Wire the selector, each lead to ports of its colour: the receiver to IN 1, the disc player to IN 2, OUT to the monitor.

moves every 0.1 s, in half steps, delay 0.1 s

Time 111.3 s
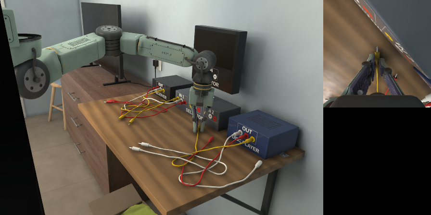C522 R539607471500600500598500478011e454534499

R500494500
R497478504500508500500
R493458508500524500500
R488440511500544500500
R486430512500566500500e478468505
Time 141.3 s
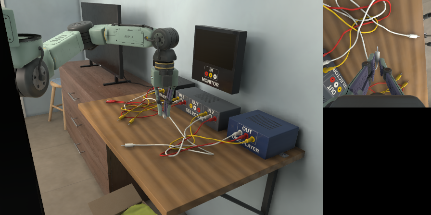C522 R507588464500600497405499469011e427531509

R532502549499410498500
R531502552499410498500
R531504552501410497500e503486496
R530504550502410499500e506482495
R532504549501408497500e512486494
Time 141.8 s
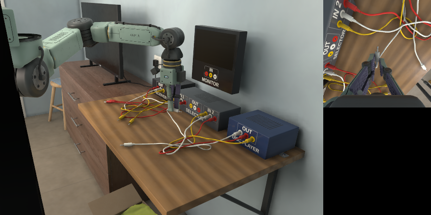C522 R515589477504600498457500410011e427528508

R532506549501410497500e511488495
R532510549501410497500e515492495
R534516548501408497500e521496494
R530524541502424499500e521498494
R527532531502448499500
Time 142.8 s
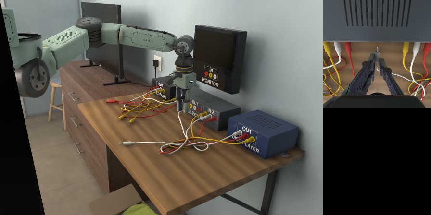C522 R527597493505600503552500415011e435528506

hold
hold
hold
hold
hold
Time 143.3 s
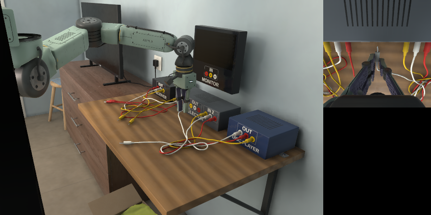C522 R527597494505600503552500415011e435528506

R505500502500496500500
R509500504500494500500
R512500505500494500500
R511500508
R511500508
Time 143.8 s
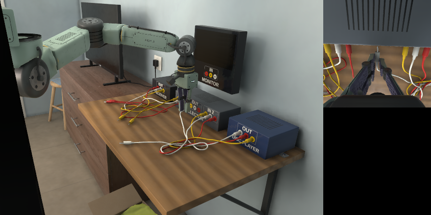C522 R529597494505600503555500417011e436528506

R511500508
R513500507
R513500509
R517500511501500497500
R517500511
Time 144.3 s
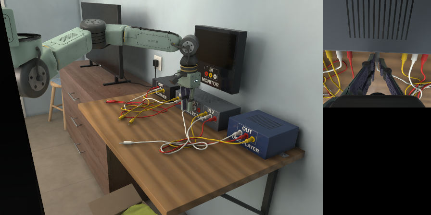C522 R531597496504600503555500417011e439529505

R518500513
R520500512
R517500511
hold
R513500509504500494500
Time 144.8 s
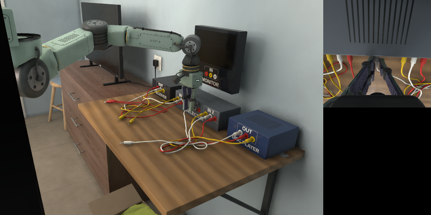C522 R533597497504600502555500417011e441530505

hold
R511500508e497492499
R505500504
R498500501
R497500499
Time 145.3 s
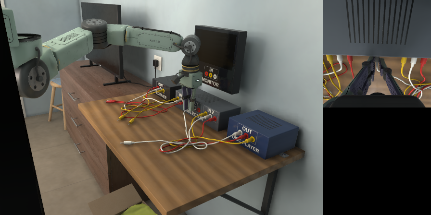C522 R533597497505600503555500417011e440529505

hold
hold
R499500498500500500517
hold
hold
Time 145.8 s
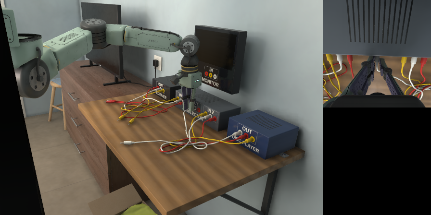C522 R532597497506600504555500417015e439529505

hold
hold
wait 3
R497484499
R492466497500504500500
R482444496498520501500
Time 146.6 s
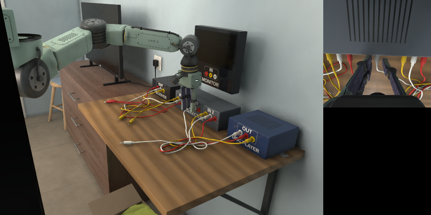C522 R532596497506600504555500417028e439529505

R469434496498542501500e468470503
R446450496499568503500e449480510
R422474497499586503500e429496518
R412494495499592503500e421512520
R410498495500594504500e417516518
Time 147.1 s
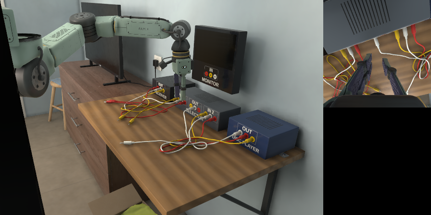C522 R521584495506600501514500401028e428524507

R410500495502596504500e421518513
R411502496500594504500e424516510
R411502496500594504500e425520507
R412500495502594504500e426524504
R411502496502594504500e426524500
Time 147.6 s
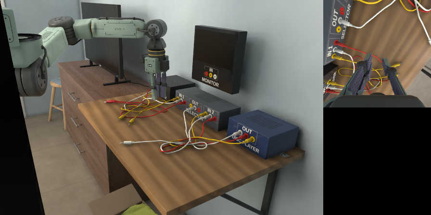C522 R498584494503600498434500425028e407528510

R409502497502596504500e421524495
R411502496501594502500e419528492
R411504496501594502500e419530487
R415508496503590501500e422534484
R424516496503584501500e430538482
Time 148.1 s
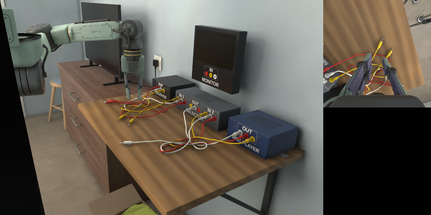C522 R474584493501600499400501499028e385535509

R447522498501566502500e452530486
R475526499501542502500
R495518498501520502500
hold
hold
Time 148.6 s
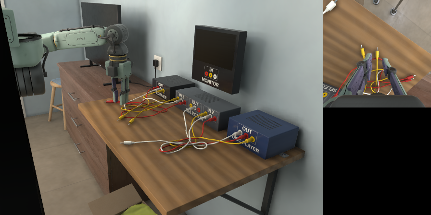C522 R463589493500600501412500547028e375542506

R500500500498500501500
hold
hold
hold
R510506497502498499500
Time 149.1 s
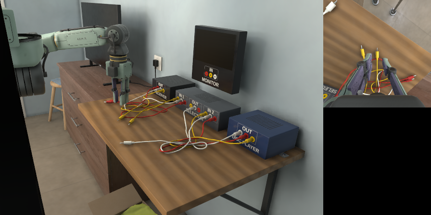C522 R463589492500600500412500548028e375542506

R521516494502494499500
R540532486500488500500
R554544482500484500500
R554556482500484500500
R540558486499488498500
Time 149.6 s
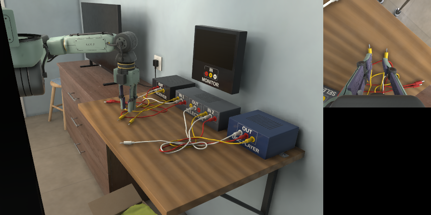C522 R472596490499600500408499540028e383544509

R522550491499492498500e519520506
R507536496
R500520500
R498512501
hold
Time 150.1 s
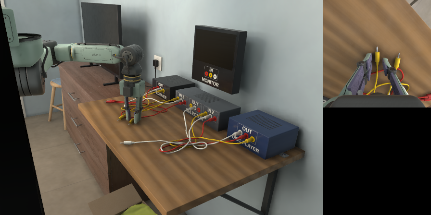C522 R476606488500600500406500535028e388549510

hold
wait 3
R500500500500500500472
hold
hold
hold
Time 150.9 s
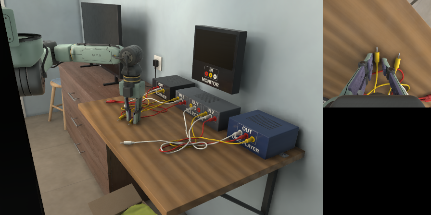C522 R476607488500600500406500535020e388549510

hold
hold
hold
hold
R500498500
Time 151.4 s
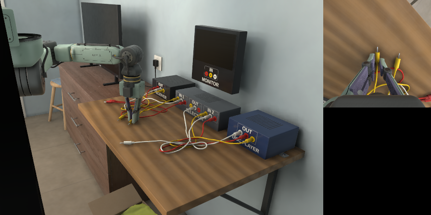C522 R476607488500600500406500535011e388549510

R500494500
R500478500501490502500
R500456500500472504500
R505440502500450509500
R513434504497428513500e540448504
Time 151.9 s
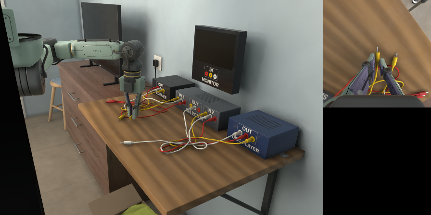C522 R476602488499600500404499527011e389547510

R529438508496414513500e549446504
R544448511494410514500e555452503
R557466516491412513500e562466502
R565482518490412512500e559480501
R569492521488412508500e552492500
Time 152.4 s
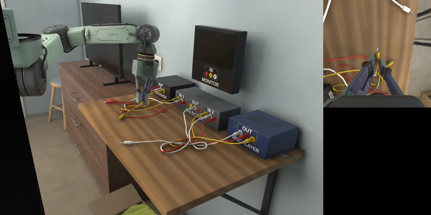C522 R486587491489599489415485450011e402535511

R571498520489410505500e543502501
R572500522488410504500e536502500
R571500520487414502500e527508500
R571502520487412500500e522508500
R571504520486412498500e509508500
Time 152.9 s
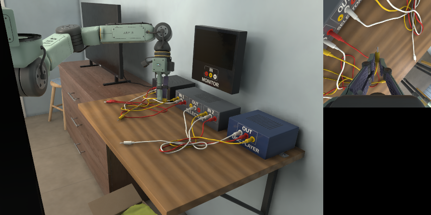C522 R505587496500596472476473407011e414535511

R568514519486410494500e496510502
R556532514487410491500e479516504
R545546509491422491500
R535546502495452494500
R527536500498476496500
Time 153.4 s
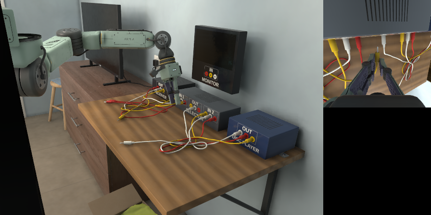C522 R520594500526592471543462418011e414538512

R517522498499490498500
R504508500
R500502500
hold
hold
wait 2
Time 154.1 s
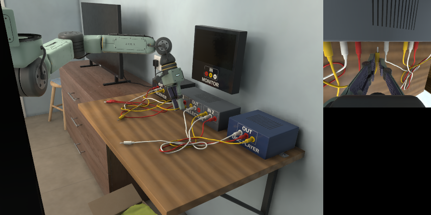C522 R523598500529592472548461422011e415541512

R504500503500496500500
R509500504500494500500
R513498507
R512500505
R510500506
R511500508
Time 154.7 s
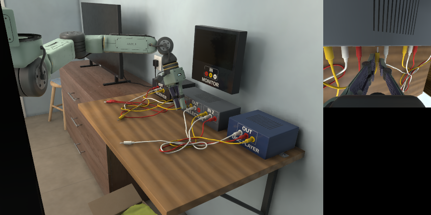C522 R525598501530592473550461423011e416541512

R513500509
R515500508
R516500510
R516500510501498497500
R516500510
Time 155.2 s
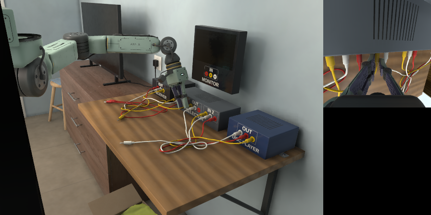C522 R527598503529592473550461423011e420541512

R516500510e508494498
hold
hold
hold
R506500504
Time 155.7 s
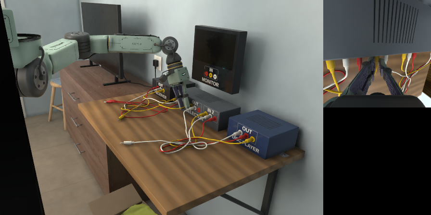C522 R528598504529592472551461423010e421541511

R500500500
R497500499
hold
hold
R499500498500500500517
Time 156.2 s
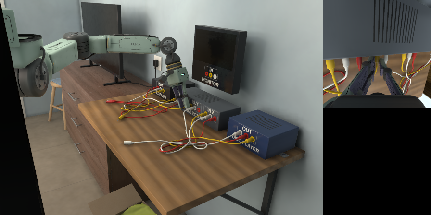C522 R528598503531591473550461423010e420541511

hold
hold
hold
hold
R502500499
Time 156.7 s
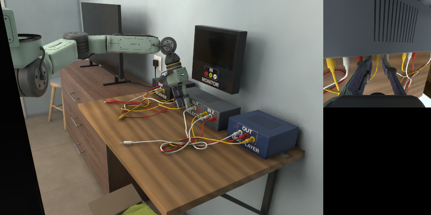C522 R528598503530591473551461423027e419541512

hold
hold
R495486503
R486468507500498500500
R473442514503482501500
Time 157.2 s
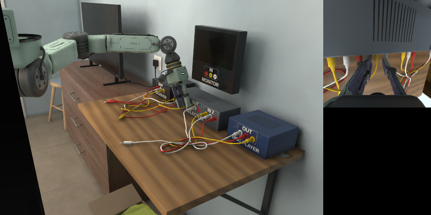C522 R528597503530591473550461423028e419541511

R462428517505462504500e453434495
R435442526505440509500e429420489
R409466537505424513500e409418481
R393486546503414514500
R392490544501412515500e417454477
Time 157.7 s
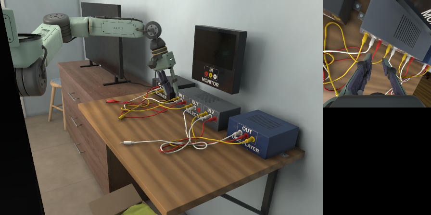C522 R511583511532594492583468454028e404525509

R391494542499412516500e425490485
R394494543497414515500e435500486
R390494545495412516500e439506486
R389492543492412515500
R393494541488412513500e447506484
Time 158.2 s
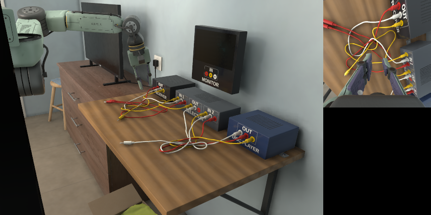C522 R483581522518598511594480527028e384520504

R391494542488410511500e449508483
R391494542487412509500e451498478
R395494540486414507500e452486473
R397492539485414505500e453484470
R405494535486424503500e460490474
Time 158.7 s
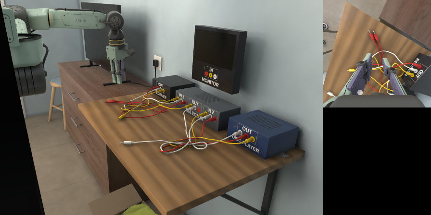C522 R455579532503600507547493588028e370519498

R429496527490442503500e469492478
R455498516494464501500
R479500508496482502500
R495500503
hold
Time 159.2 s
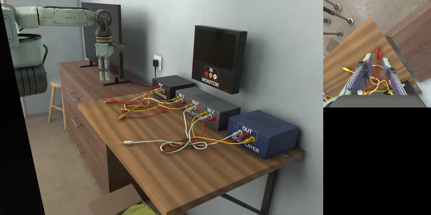C522 R441578537500600500510500599028e362517493

hold
R500500500
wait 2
R496516500500500500490
R491536500
R483566502
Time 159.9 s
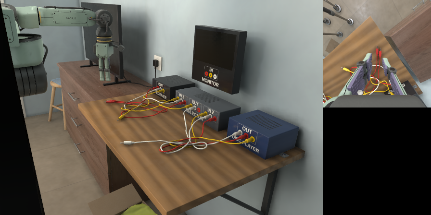C522 R441579537500600500510500599027e362518494

R477588503500502500500e478538500
R476598501e480542501
R485586501e486540503
R504568498e497534508
R525546496e518522518
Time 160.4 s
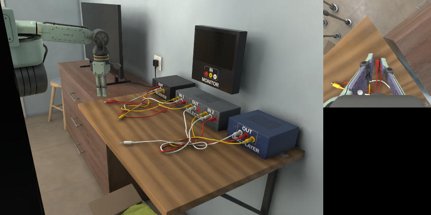C522 R436600538500600500511500599018e358528494

R540524495e526512520
R543508496e531506520
R542504494e530504519
R538504494e525500514
R534504496
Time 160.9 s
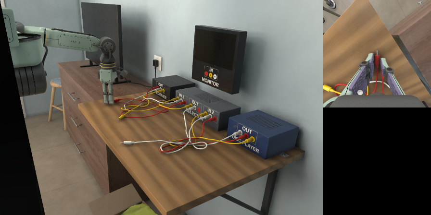C522 R444606537500600500511500599018e364531499

R529504496
R523504497
R517504498
hold
R504504500499502498500
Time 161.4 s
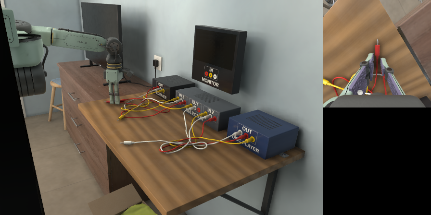C522 R451606536499600500511500599018e369531501

hold
hold
hold
R493504499500500500504
R482504500500502500500
R474506502
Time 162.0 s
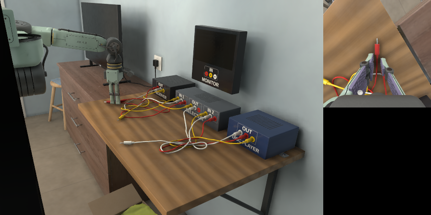C522 R451606536500600501512499599018e368531501

R475506504498502501500
hold
hold
hold
hold
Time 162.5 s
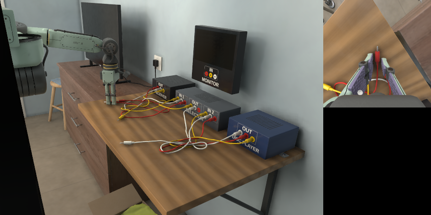C522 R447607536500600500513500599021e365532500

R498500501
hold
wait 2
R500500500500500500479
hold
hold
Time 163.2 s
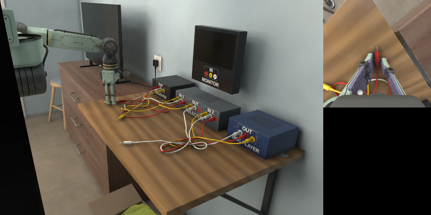C522 R446607536500600500513500599020e365532500

hold
hold
hold
hold
hold
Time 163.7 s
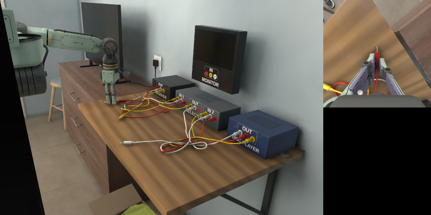C522 R446607536500600500513500599010e365532500

R500498500
R500492500
R502472499498508501500
R502444499496524502500e505474497
R513424491495540503500e516466501
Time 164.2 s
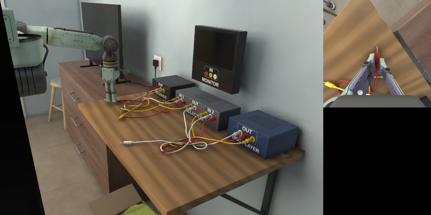C522 R447603536500600499517501598010e365531500

R535416476491556505500e534468510
R560434458489566505500e557474520
R580460446490570507500
R588486439491568509500
R593496437494568510500
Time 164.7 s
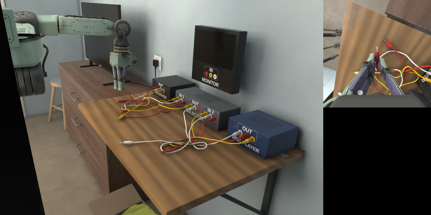C522 R460587527493600494566509575010e376524503

R594500438494568510500e603500526
R595500436496570509500e611498520
R592500438496568509500e609500512
R593500437498568510500e617502505
R594500438501568511500e617498496
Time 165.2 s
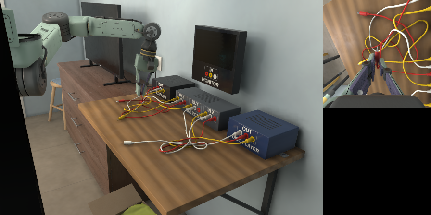C522 R484587511480598498595520522010e403524509

R595500436501570511500e618500489
R594500438503568510500e613500480
R593500439505568509500e610502473
R596500437505570509500e610500464
R593502439506568508500e601500460
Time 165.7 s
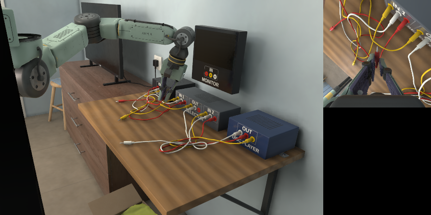C522 R509587495474595515588530463010e434524505

R590510443508570507500e593504457
R581526452509570504500e577512463
R562540475506558504500e550514475
R537548506505538502500
R515542521503520501500
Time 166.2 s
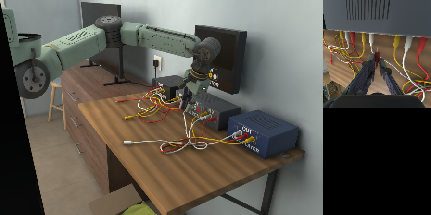C522 R528592483481592533555538426010e456526496

R505526518
R502510508
hold
hold
R500500500
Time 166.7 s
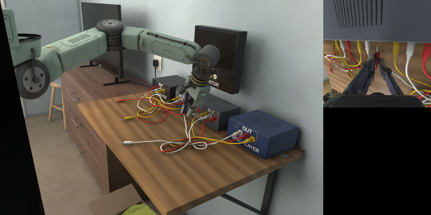C522 R530598487484592536548539422010e457529496

hold
hold
R505500502
R510498506499498498500
R513500507
R511500508
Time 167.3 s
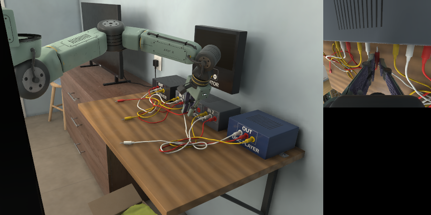C522 R531598487484592536549539422010e457529496

R510500506
R510500506
R513500507
R515500508502498499500
R516500510
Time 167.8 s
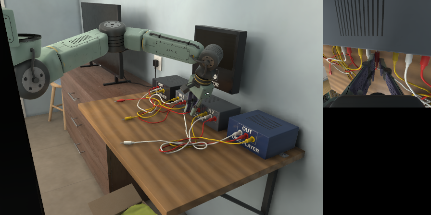C522 R534598489484592535549539422010e459530495

R519500511503500496500
R519500511
R519500511
hold
R513500507
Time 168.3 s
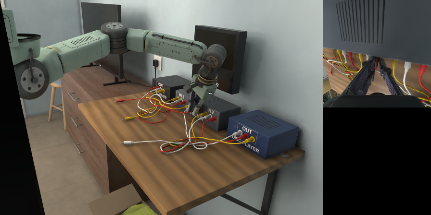C522 R536598490483592536550539423010e461531493

hold
hold
hold
R505500502
R499500498
